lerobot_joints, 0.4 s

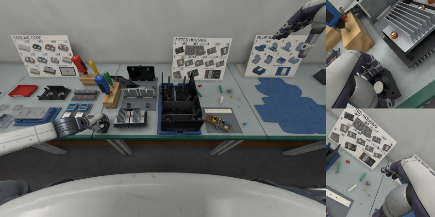R joints 0 119 21 106 -72 66 -154, 488 -390 451, 0 0 -100, 100 0 0, 96, tips 15 -12 123, 21 106 124, 4 106 125, -13 107 122, -28 104 102. L joints 51 85 -89 124 25 -38 65, 417 347 26, 0 0 -100, -99 12 0, 54, tips 16 -12 124, 21 -81 125, 4 -82 125, -13 -82 122, -27 -78 109. Torso joints 678. Base. Head 0 54. Camera 123 0 613, 58 0 -81, 0 -100 0
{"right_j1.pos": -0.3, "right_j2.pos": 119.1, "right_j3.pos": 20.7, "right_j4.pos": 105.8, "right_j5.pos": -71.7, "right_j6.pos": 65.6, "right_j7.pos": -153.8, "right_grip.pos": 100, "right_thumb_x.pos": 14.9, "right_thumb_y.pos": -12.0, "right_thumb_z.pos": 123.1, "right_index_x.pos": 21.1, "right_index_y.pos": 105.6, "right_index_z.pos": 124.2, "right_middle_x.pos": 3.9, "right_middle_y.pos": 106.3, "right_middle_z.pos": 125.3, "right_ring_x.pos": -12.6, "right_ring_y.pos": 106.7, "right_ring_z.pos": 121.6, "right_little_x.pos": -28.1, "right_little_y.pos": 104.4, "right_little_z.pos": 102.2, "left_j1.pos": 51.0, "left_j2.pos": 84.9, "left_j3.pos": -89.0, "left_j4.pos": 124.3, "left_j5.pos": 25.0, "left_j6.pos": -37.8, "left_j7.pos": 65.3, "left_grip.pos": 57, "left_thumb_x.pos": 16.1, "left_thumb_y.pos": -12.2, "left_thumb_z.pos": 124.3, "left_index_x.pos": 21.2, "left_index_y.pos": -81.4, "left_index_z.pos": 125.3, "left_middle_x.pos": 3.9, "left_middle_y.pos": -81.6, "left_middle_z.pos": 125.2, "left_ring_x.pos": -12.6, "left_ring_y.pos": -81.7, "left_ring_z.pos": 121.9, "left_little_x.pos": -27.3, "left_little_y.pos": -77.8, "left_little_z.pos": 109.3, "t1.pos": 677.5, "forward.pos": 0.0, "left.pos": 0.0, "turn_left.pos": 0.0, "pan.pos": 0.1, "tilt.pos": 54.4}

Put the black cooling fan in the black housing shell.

{"right_j1.pos": -0.3, "right_j2.pos": 119.1, "right_j3.pos": 20.7, "right_j4.pos": 105.7, "right_j5.pos": -71.7, "right_j6.pos": 65.5, "right_j7.pos": -153.8, "right_grip.pos": 100, "right_thumb_x.pos": 14.9, "right_thumb_y.pos": -12.0, "right_thumb_z.pos": 123.1, "right_index_x.pos": 21.1, "right_index_y.pos": 105.6, "right_index_z.pos": 124.3, "right_middle_x.pos": 3.9, "right_middle_y.pos": 106.3, "right_middle_z.pos": 125.3, "right_ring_x.pos": -12.6, "right_ring_y.pos": 106.7, "right_ring_z.pos": 121.6, "right_little_x.pos": -28.1, "right_little_y.pos": 104.4, "right_little_z.pos": 102.2, "left_j1.pos": 53.9, "left_j2.pos": 88.2, "left_j3.pos": -86.1, "left_j4.pos": 128.1, "left_j5.pos": 33.2, "left_j6.pos": -40.3, "left_j7.pos": 59.4, "left_grip.pos": 41, "left_thumb_x.pos": 17.0, "left_thumb_y.pos": -42.4, "left_thumb_z.pos": 118.2, "left_index_x.pos": 20.9, "left_index_y.pos": -64.5, "left_index_z.pos": 123.1, "left_middle_x.pos": 4.1, "left_middle_y.pos": -71.9, "left_middle_z.pos": 123.3, "left_ring_x.pos": -12.4, "left_ring_y.pos": -78.5, "left_ring_z.pos": 121.7, "left_little_x.pos": -27.3, "left_little_y.pos": -77.6, "left_little_z.pos": 109.3, "t1.pos": 677.5, "forward.pos": 0.0, "left.pos": 0.0, "turn_left.pos": 0.0, "pan.pos": 0.0, "tilt.pos": 54.3}
